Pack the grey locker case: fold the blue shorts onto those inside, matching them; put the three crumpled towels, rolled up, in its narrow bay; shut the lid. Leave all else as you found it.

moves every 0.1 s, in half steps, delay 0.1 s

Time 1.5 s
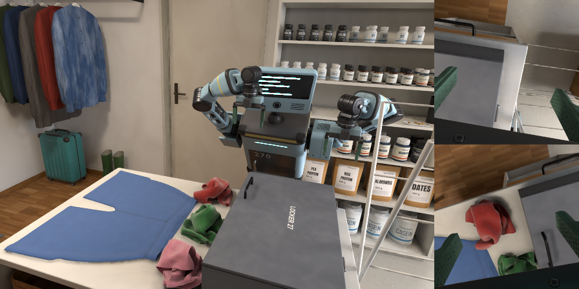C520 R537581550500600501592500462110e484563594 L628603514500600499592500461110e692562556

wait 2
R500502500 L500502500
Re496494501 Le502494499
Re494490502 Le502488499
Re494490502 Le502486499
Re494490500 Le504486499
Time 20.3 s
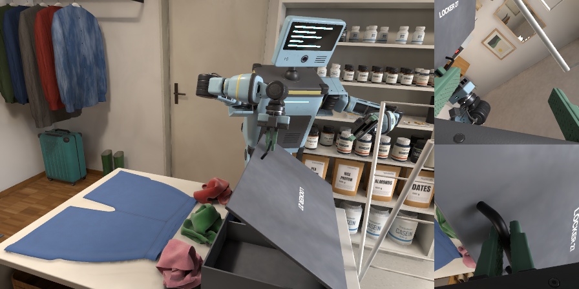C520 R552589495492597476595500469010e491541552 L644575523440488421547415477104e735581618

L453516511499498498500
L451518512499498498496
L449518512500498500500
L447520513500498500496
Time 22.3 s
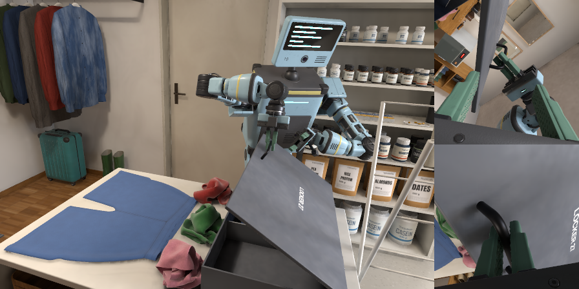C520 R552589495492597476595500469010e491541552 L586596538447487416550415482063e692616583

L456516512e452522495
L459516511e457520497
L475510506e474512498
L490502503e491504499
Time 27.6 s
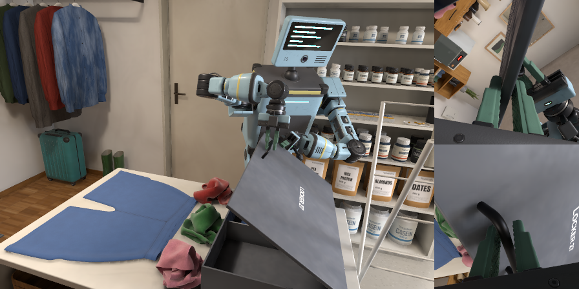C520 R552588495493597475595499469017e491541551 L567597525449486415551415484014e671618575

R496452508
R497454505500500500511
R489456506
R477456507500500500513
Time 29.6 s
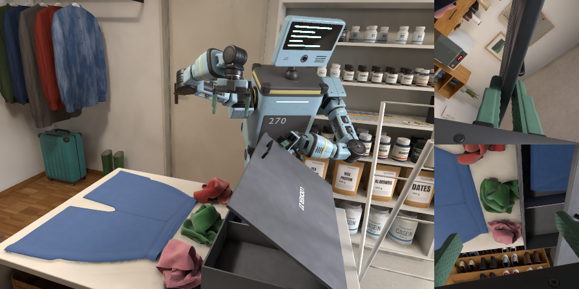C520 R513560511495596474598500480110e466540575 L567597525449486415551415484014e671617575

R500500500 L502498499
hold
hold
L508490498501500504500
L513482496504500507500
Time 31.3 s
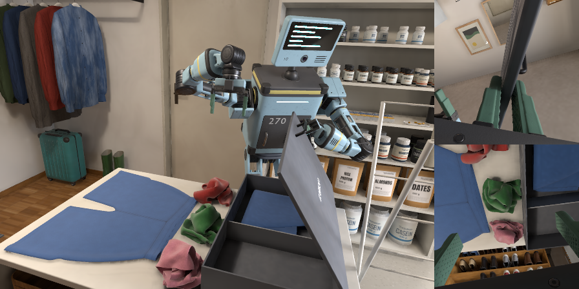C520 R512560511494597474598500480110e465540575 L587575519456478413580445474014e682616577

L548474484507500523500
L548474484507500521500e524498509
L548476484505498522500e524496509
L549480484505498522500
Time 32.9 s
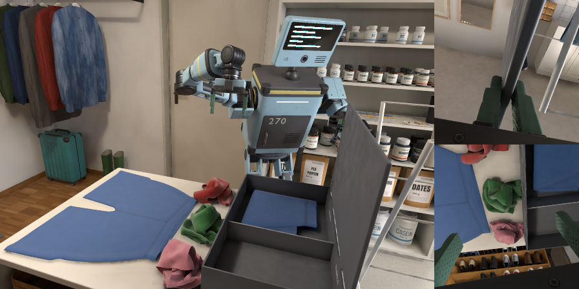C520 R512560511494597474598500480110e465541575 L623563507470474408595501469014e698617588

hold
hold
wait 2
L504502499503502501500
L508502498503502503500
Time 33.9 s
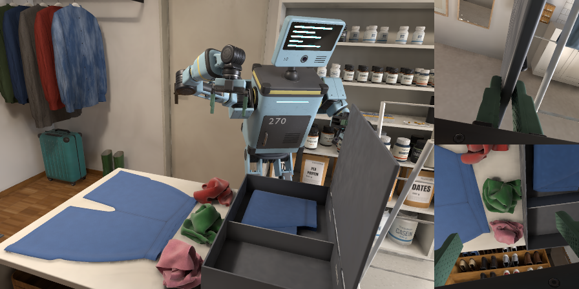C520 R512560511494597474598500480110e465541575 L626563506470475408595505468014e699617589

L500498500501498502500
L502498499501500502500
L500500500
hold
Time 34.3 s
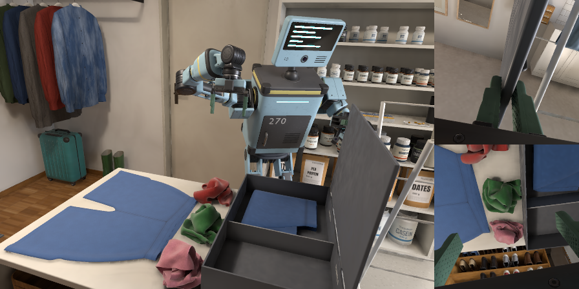C520 R512560511494597474598500480110e465541575 L626563506471475408595506468014e698618589

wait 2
L504498499501498502500
L506498498
L508498498
L510498497499498503500
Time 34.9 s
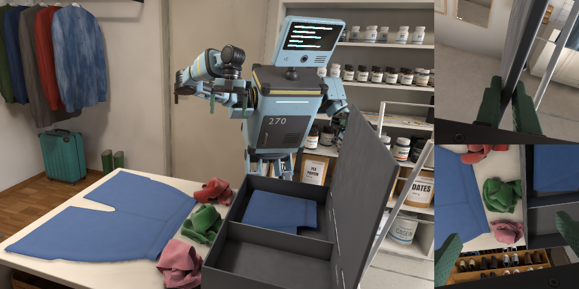C520 R511560511494597474598500480110e465541575 L626563506472475408595507469014e698618589

L502500499500500500500
L502500499500500500500
hold
hold
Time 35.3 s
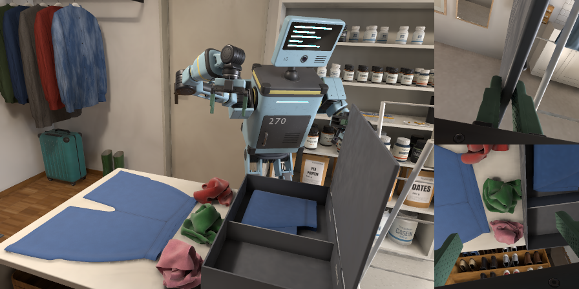C520 R512560511494596474598500480110e465541575 L626563506471474408595507469014e698618589

hold
hold
L504500499500498500526
hold
L502498499
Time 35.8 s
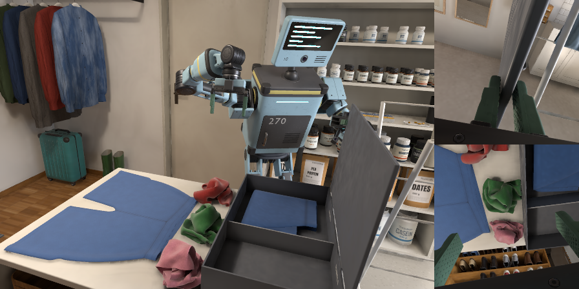C520 R512560511494597474598500480110e465541575 L626563506472474407595507470024e698619589

hold
hold
hold
hold
L506506519
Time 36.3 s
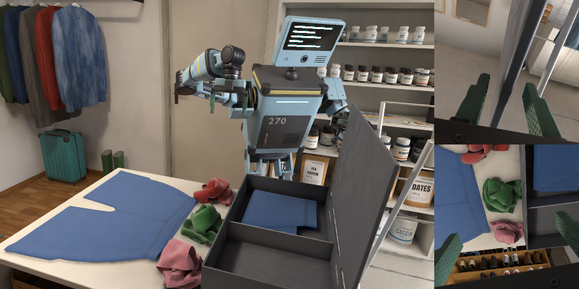C520 R512560511494597474598500480110e465541575 L626563506472474407595507470040e698618589

L515510539501500502503
L517510545
L514510542500500500500
L508510531
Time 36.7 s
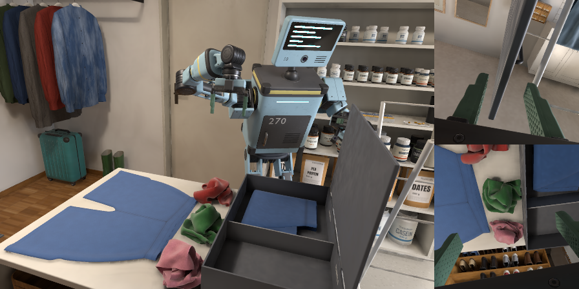C520 R512560511494596474598500480110e465541575 L629565514473474407595508470043e700621594

L501510523502500499503
L490512514509504495500
L480516509517506488500
L470516510521506487500e510464465
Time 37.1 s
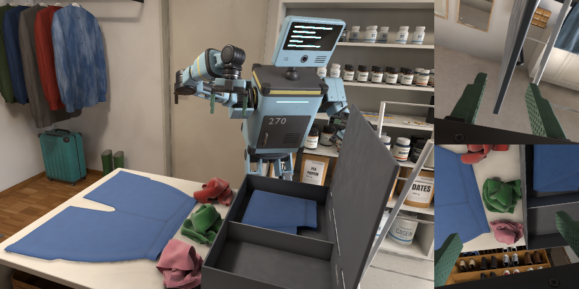C520 R512560511494597474598500480110e465541575 L628567518470479407595506468046e703621597

L460516513523508486503
L454516515525508486500
L452516516525508486503
L452516514525508486500
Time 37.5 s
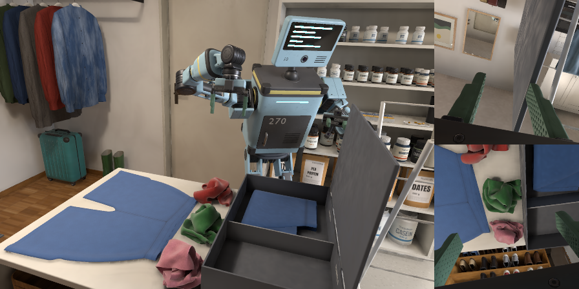C520 R512560511494597474598501480110e465541575 L619571521464499407593503464052e703614589

L456518512525506486505
L458520507527502487500
L460522505528500489503
L460522500526500489500
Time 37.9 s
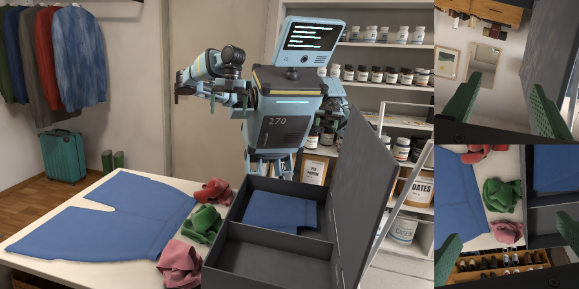C520 R512560511494596474598501480110e465541575 L610575523462521410592501461060e694609578

L462520500524500490504
L464518499522500491500e457474466
L465520497522500491503
L467520494522500491500
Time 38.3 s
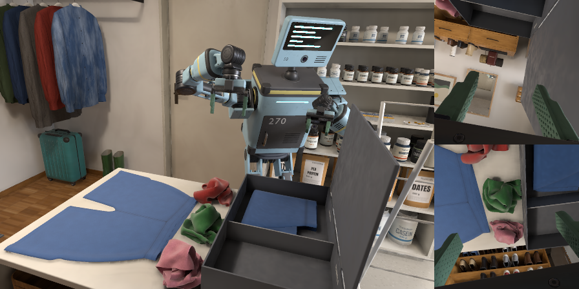C520 R512560511494596474598501480110e465541575 L601579523464539415592500461067e684604570

L466518492520500491503
L466516492520500491500
L470518493518500492500
L482510497511500496500
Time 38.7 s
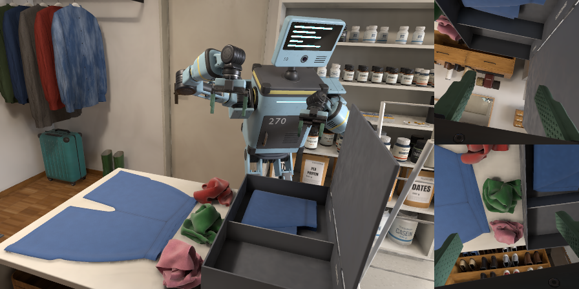C520 R512560511494597474598501480110e465541575 L594584521467555423592500461070e674601565

L496504499504500499500
hold
hold
hold
B500498499
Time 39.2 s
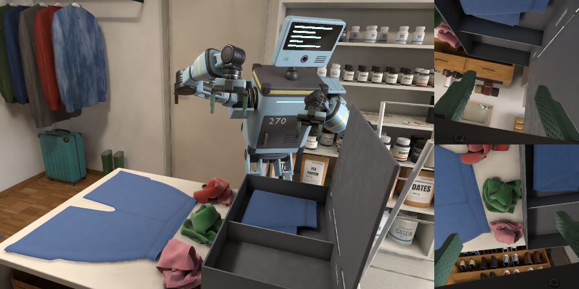C520 R512560511494596474598501480110e465541575 L593585521468557425592500461070e671600563

B501496497
B501493496
B502490494
B502487493
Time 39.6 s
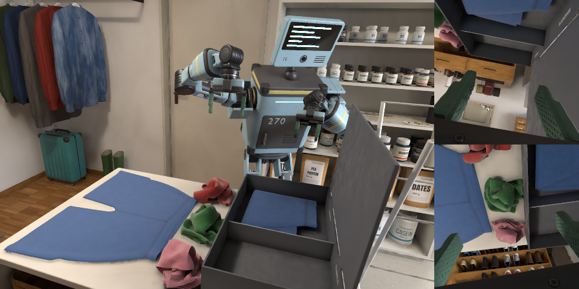C520 R509560511494596474598501479110e463541576 L590585521467557425592500461070e669600562

B503485491
L498500501 B503482489
B504479487
B504477486
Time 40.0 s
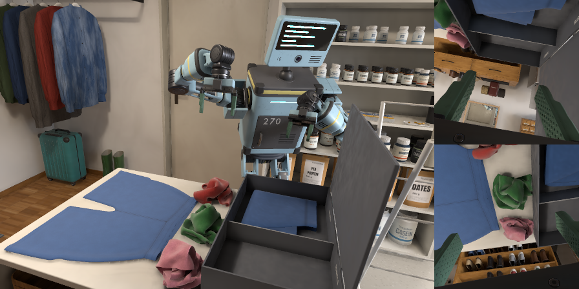C520 R500560511493596475597501477110e455541577 L581585519465557426591501458070e661600558

B504475485
B505472484
B505470483
B505469481
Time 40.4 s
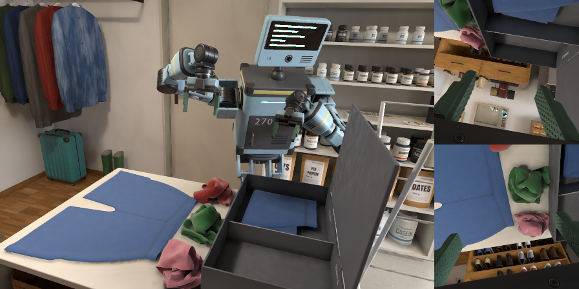C520 R483560512492596475596501472110e442541580 L564585516462557427589500454070e646600552

B505467480
B506465479
B506464479
B506463478
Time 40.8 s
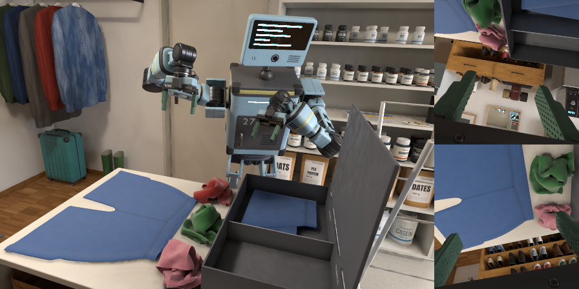C520 R461560515491596475594500466110e424541585 L543585514458557430586500449070e626600545

B506463478
B507461477
B507460476
B506461476
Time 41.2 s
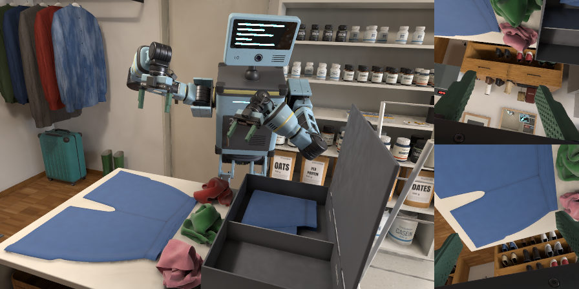C520 R437560519489596476592501460110e405541592 L518585513453557433582500443070e603600538

B506461477
B506461477
B507461477
B507461477
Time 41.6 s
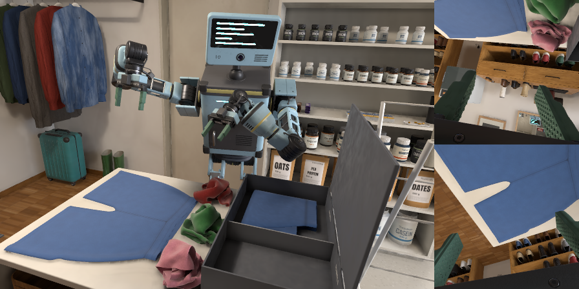C520 R411560526487596477589500454110e385541601 L492585513448557436578500437070e579600532

B506462478
B506464478
B506466479
B505466480
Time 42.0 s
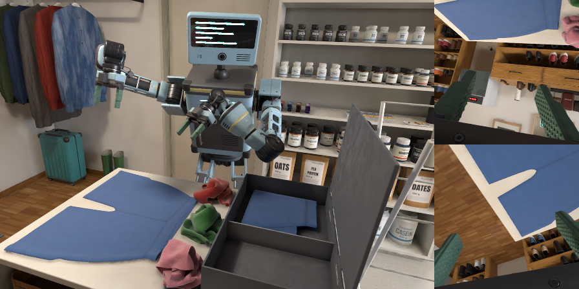C520 R387560534486597478585500448110e366541610 L466585516444557440573500432070e555600528

B505467481
B505469482
B505472483
B505474484
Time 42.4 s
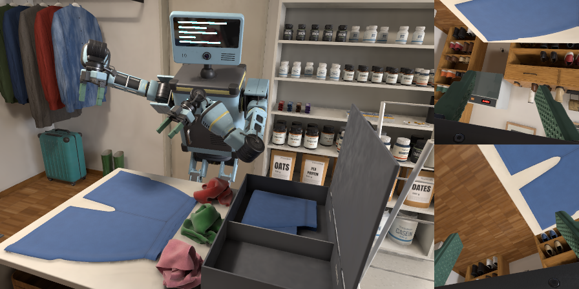C520 R367560542485597479582500443110e351541619 L445585519441557443569500428070e535600527

B504476486
B504478487
B503481488
B503484490
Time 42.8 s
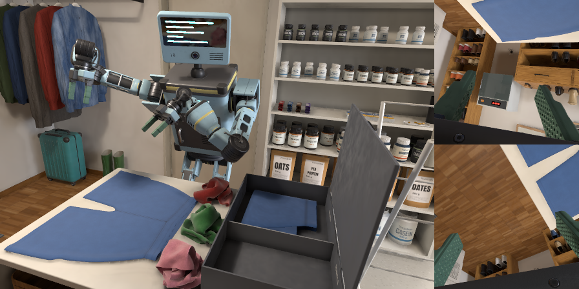C520 R352560549484597479579500439110e339541627 L429585523438557446566500425070e519600526

B503486492
B502489494
B501491495
B501494496
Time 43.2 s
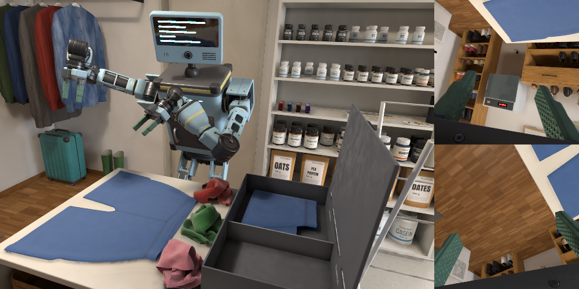C520 R344560553483597480578500437110e333541632 L420585525437557448564500423070e510600526

hold
hold
hold
hold
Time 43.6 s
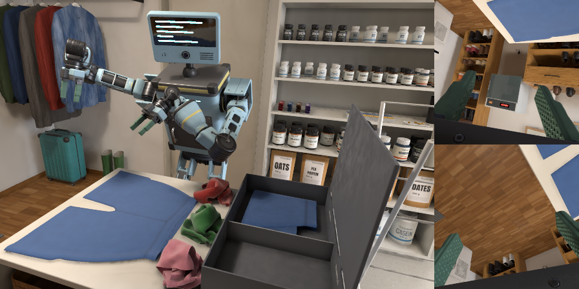C520 R342560554483597480577500436110e331541633 L418585526436557448563500423070e508600526

hold
hold
hold
hold
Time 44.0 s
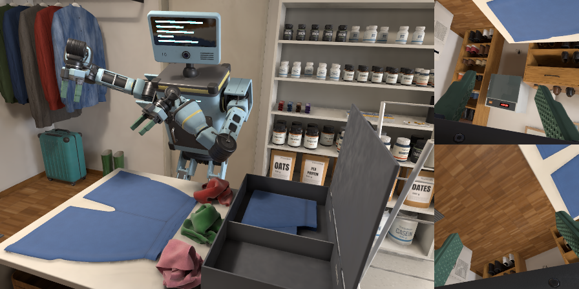C520 R342560554483597480577500436110e332541633 L418585526436557448563500423070e508600526

R507514489499508498500 L511510490502506493500
R514530479501516496500 L520520479502512487500
R518536471503518495500 L527526472504514486500
R518534471501518496500 L529524472504516486503
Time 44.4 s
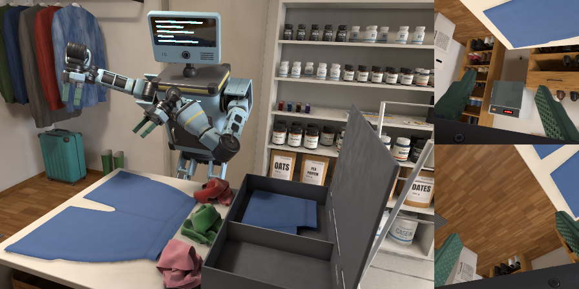C520 R344564551483597482572499431110e332541631 L421587523437562452559497419070e511600525

R518536473501520496500 L529524474503516484500
R518536473501520496500 L527524474503516482500
R517538469501520496500 L529528472505516482500
R518540467501522496500 L532528469505516482500
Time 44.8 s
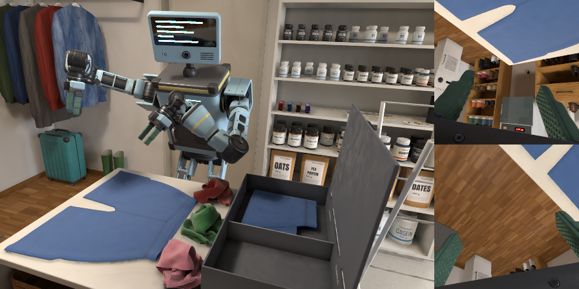C520 R348572545484598485560498420110e333541625 L427593517440571462547492412073e520600523

R521542468503522495500 L534528468505518482500
R523544467502522493500 L536530467505518482500
R522546465500524494500e512502465 L537532465504518480500
R522546463501526496500 L537532465504520480503
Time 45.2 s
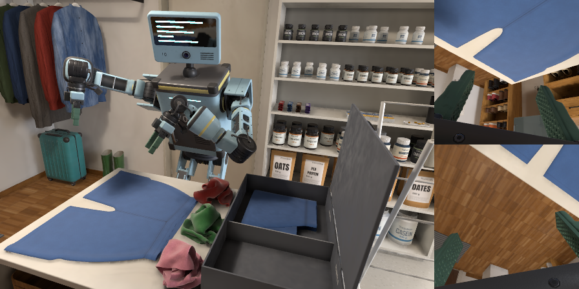C520 R353582538486598489546497411110e334543617 L435600509447580472534490407073e527598522

R524544463501526496500 L537530465504520480500
R524546463500526494500 L538530462503520478500
R524548463502526493500 L539534464503520478500
R524548463502526493500 L539532464504520480500
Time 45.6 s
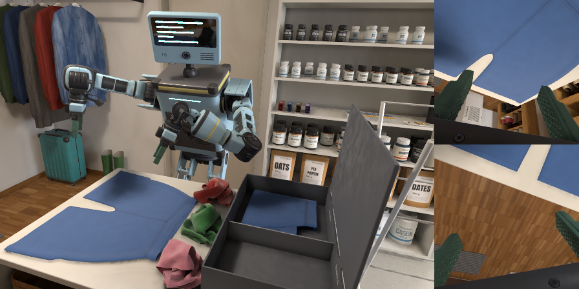C520 R358592529488599493527496404110e337544608 L443607501457588481517488402076e533596521

R524548463500524494500 L538532462506520479500
R524546463501524496500 L538530462504518480500e509478495
R522546463501524496500 L539530464504518480500
R522542465500524494500 L537528467504518480503
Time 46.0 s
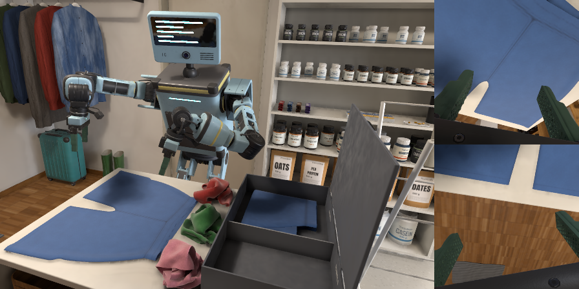C520 R363602521491600496507497400110e342548598 L451614493469595490501489401076e536593520

R521544468500524494500 L536530467504518480500
R521540468501522496500 L534524468503518482500
R521540468501520496500 L532524469503516482500
R519538468501520496500 L532524470503516482500
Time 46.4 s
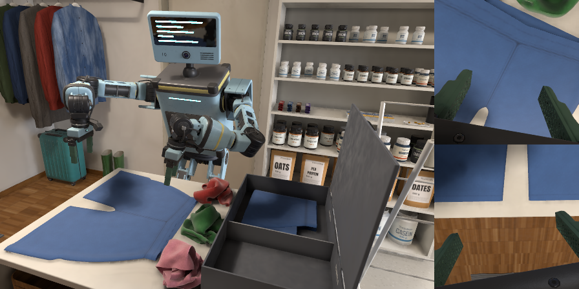C520 R368612514495600498490498401110e346552590 L459620486482598496485493401079e535590519

R518536471501520496500 L530524471503514484500
R518534473501518496500 L530522471501514485500
R518534473501518496500 L529522472501514485500
R515532474501518496500 L527520474501514485500
